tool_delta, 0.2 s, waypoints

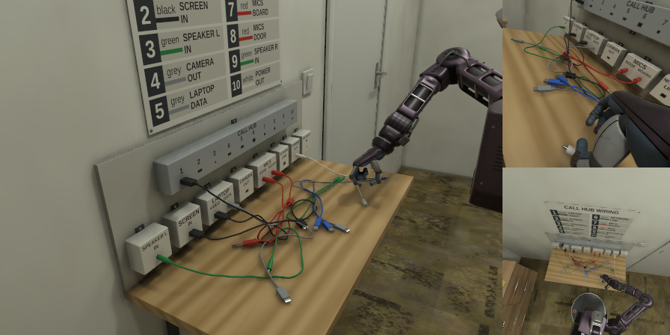R 308 501 982, -1 94 -35, -100 0 5, 11, tips 14 23 90, 15 56 91, 5 37 62, -8 34 56, -18 33 50. Base. Camera 1422, -2 40 92, 100 5 0

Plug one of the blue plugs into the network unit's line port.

R500500500499500500500t500499500i500500500m500500499r500500500l500500500 B501520480
